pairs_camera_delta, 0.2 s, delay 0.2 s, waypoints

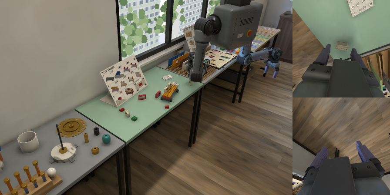R 1123 -212 2171, 0 84 55, 34 52 -79, 94. L 394 -174 2119, -1 84 54, -21 -53 82, 67. Base. Camera 1080, 0 -84 -54

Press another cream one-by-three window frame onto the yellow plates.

R: position x=-1 y=+1 z=+0 rotation rx=+0.0 ry=+0.0 rz=+0.1 | L: position x=+7 y=-1 z=+5 rotation rx=+0.2 ry=+0.0 rz=-0.2 | base forward=+0 left=+0 turn_left=+0.0
